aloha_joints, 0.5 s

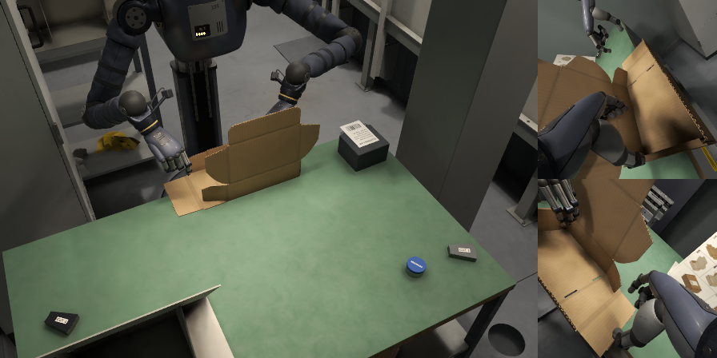R joints 16 35 -2 119 51 -90 6, 487 -253 116, -5 13 -99, 93 36 0, 45, tips 14 6 121, 15 88 122, 6 43 75, -10 40 66, -22 39 60. L joints 61 37 -68 108 67 -61 -21, 516 48 106, 25 5 -97, -17 99 1, 80, tips 15 1 124, 21 -94 126, 4 -94 125, -13 -95 121, -27 -92 108. Torso joints 762. Base. Camera 1567 -478 1150, -63 30 -71, 43 90 0
[1.057, 0.653, -1.186, 1.883, 1.161, -1.060, -0.363, 0.83, 0.015, 0.001, 0.124, 0.021, -0.094, 0.126, 0.004, -0.094, 0.125, -0.013, -0.095, 0.121, -0.027, -0.092, 0.108, 0.282, 0.618, -0.033, 2.083, 0.886, -1.571, 0.102, 0.47, 0.014, 0.006, 0.121, 0.015, 0.088, 0.122, 0.006, 0.043, 0.075, -0.010, 0.040, 0.066, -0.022, 0.039, 0.060, 0.762, 0.000, 0.000, 0.000]

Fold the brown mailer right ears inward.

[0.976, 0.593, -1.231, 1.873, 0.911, -1.007, -0.195, 0.83, 0.015, 0.001, 0.125, 0.021, -0.095, 0.126, 0.004, -0.095, 0.125, -0.013, -0.095, 0.122, -0.028, -0.096, 0.106, 0.280, 0.618, -0.032, 2.084, 0.886, -1.571, 0.102, 0.47, 0.012, 0.006, 0.121, 0.015, 0.088, 0.122, 0.006, 0.043, 0.075, -0.010, 0.040, 0.067, -0.021, 0.039, 0.060, 0.762, 0.000, 0.000, 0.000]
